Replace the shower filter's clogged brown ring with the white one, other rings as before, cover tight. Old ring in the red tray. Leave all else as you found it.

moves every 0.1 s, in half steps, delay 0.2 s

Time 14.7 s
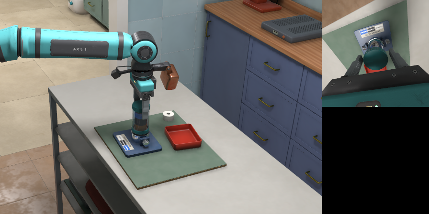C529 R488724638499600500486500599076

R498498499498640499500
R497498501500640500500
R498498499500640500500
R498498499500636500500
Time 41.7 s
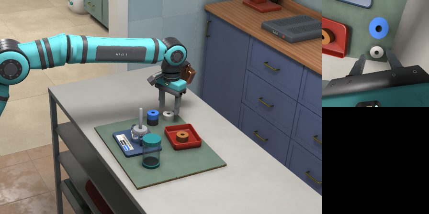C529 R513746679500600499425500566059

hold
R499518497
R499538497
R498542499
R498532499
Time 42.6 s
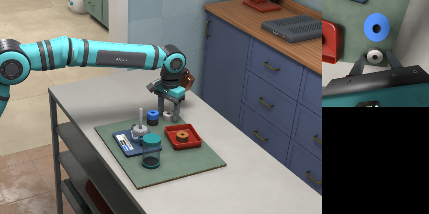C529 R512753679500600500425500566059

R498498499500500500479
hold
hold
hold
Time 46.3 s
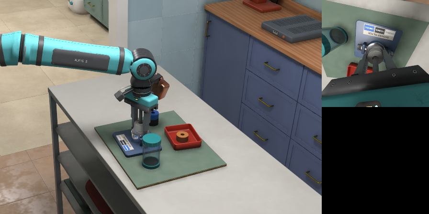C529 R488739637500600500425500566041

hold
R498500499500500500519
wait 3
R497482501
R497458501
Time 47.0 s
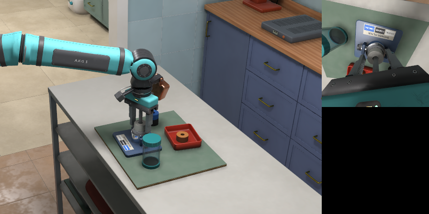C529 R488739637500600500425500566060

R498428499
R498404499
R499408504
R502430512
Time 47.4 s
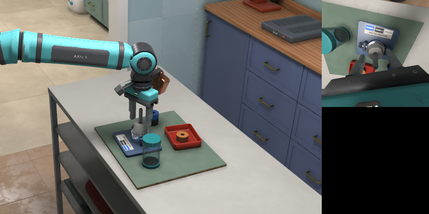C529 R488730637500600500425500566060

R509470532
R518508557
R524538581
R529554594
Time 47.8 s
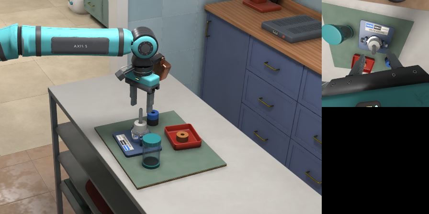C529 R489722642500600500425500566060

R531564601
R530566603
R527560595
R523548578
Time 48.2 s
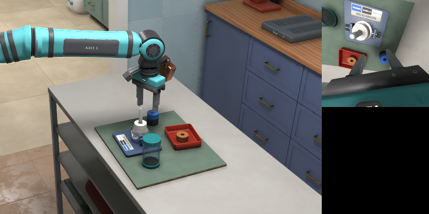C529 R494731656500600499425500566060

R515530553
R507514526
hold
hold
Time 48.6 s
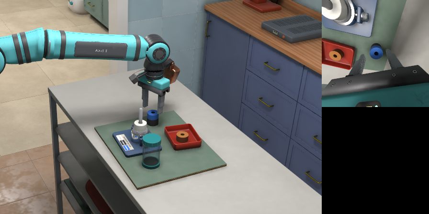C529 R498739669500600499425500566060

hold
R500520500
R500542500
R500560500
R499562497
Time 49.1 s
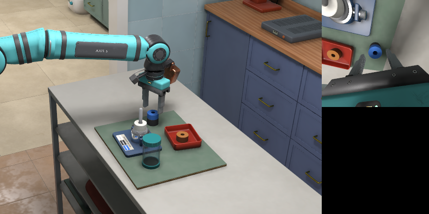C529 R498740670500600500425500566060

R497548497
R497532497
R498516499
R498506499
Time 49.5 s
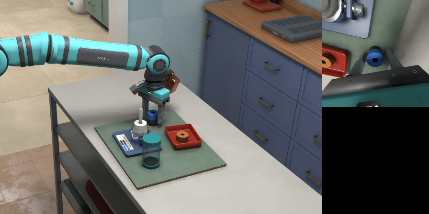C529 R498751670500600500425500566060

hold
hold
R498498499501500498479
hold
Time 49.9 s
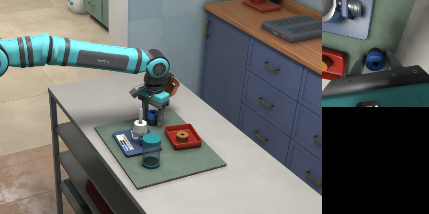C529 R498753670500600500425500566060

hold
hold
R499482497500496500496
R498458495500488500500
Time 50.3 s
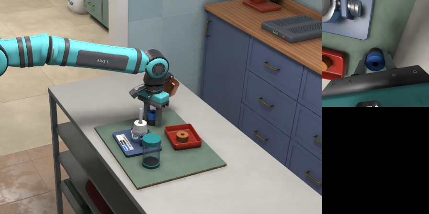C529 R498753670500600500425500566041

R494426487500476500500
R490398477500464500500
R485386462500456500500
R483384446500452500500
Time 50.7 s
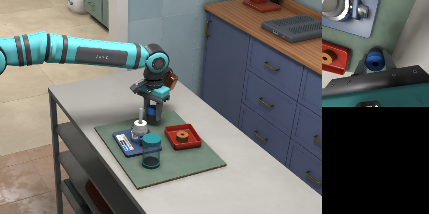C529 R498746669500600500419500559041

R478390431500452500500
R473400418499452502500
R468416408499452502500
R464432395499452502500
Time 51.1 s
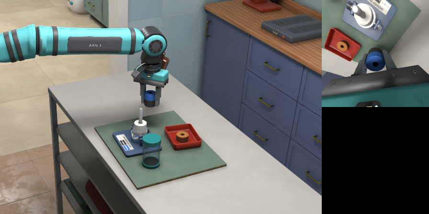C529 R495727660501600500406501534041

R465456400500456500500
R470484415500464500500
R480502442500474500500
R490506470
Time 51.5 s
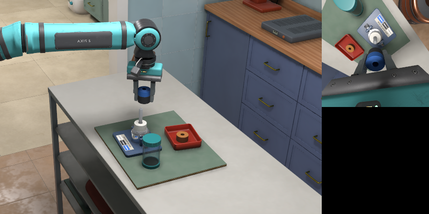C529 R490716643500600501400500507041

R496502490
hold
hold
hold
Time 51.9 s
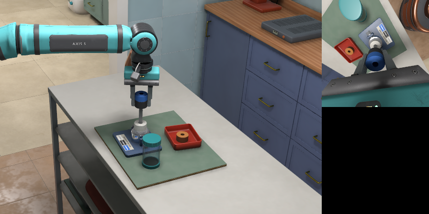C529 R488717638500600500400500498041

R498506499
R498518499
R498530499
R498542499
R498560499
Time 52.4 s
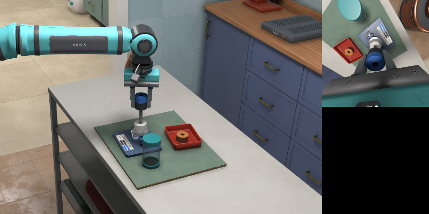C529 R488719638500600500400500498041

R498574499
R498562499
R496538499
R496514499
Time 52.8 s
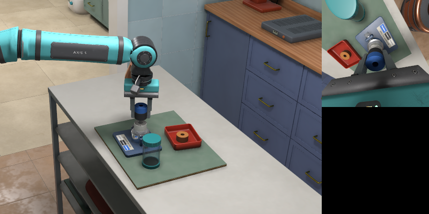C529 R488730638500600500400500499041

hold
hold
R499500497500500500519
hold
hold
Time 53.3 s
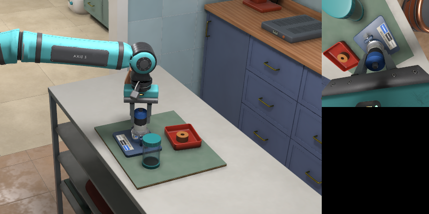C529 R488734638500600500400500498041

hold
R497492501500498500500
R497470501500492500500
R498446499500482500500
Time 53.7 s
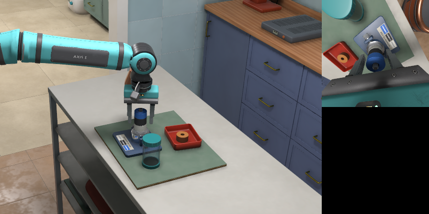C529 R488734637500600500400500498060

R498428499500470500500
R500426494500460500500
R507442473500454500500
R515466446500452500500
